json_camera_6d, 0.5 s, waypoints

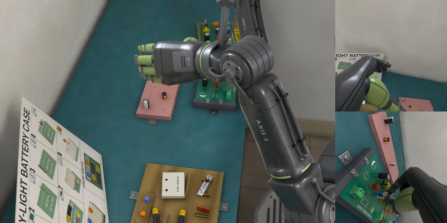R 162 -120 1448, 15 6 99, -98 -9 16, 0, tips 15 35 125, 17 55 126, 7 45 63, -10 43 56, -22 42 51. L 8 -120 909, -3 -20 98, 99 -10 1, 96, tips 15 12 123, 21 -106 124, 4 -106 125, -13 -107 122, -28 -104 102. Base. Camera 1022, -5 -70 -71
{"right": {"position": [0.162, -0.120, 1.448], "rotation": [-0.103, 0.993, -0.048, -0.983, -0.095, 0.159], "gripper": 0.000, "thumb": [0.015, 0.035, 0.125], "index": [0.017, 0.055, 0.126], "middle": [0.007, 0.045, 0.063], "ring": [-0.010, 0.043, 0.056], "little": [-0.022, 0.042, 0.051]}, "left": {"position": [0.008, -0.120, 0.909], "rotation": [-0.096, -0.974, -0.207, 0.995, -0.101, 0.014], "gripper": 0.096, "thumb": [0.015, 0.012, 0.123], "index": [0.021, -0.106, 0.124], "middle": [0.004, -0.106, 0.125], "ring": [-0.013, -0.107, 0.122], "little": [-0.028, -0.104, 0.102]}, "base": [0.000, 0.000, 0.000]}

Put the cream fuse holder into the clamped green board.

{"right": {"position": [0.189, -0.088, 1.446], "rotation": [-0.102, 0.993, -0.053, -0.982, -0.092, 0.166], "gripper": 0.000, "thumb": [0.016, 0.045, 0.121], "index": [0.018, 0.045, 0.123], "middle": [0.007, 0.044, 0.063], "ring": [-0.010, 0.043, 0.056], "little": [-0.022, 0.042, 0.051]}, "left": {"position": [0.008, -0.121, 0.909], "rotation": [-0.096, -0.974, -0.206, 0.995, -0.101, 0.015], "gripper": 0.096, "thumb": [0.015, 0.012, 0.123], "index": [0.021, -0.106, 0.124], "middle": [0.004, -0.106, 0.125], "ring": [-0.013, -0.107, 0.122], "little": [-0.028, -0.104, 0.102]}, "base": [0.000, 0.000, 0.000]}
